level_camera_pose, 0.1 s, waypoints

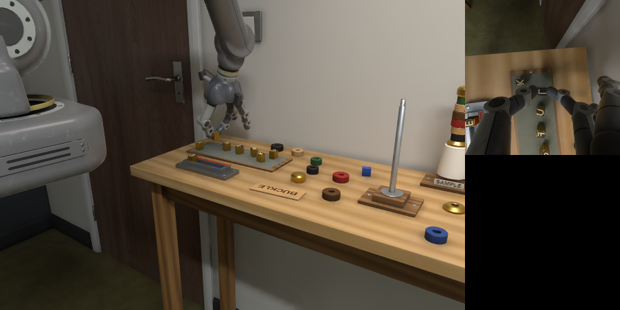R -58 286 1079, -23 93 31, 72 -6 70, 14, tips 0 -20 175, 30 108 169, 0 17 178, -30 109 169. Camera 348, -1 32 95, 100 2 0
R485572520477593531572494570014t500500500i500500500m500500500r500500500

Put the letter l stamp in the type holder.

R482568506478592531572494569000t500510496i500491506m500483493r500490506
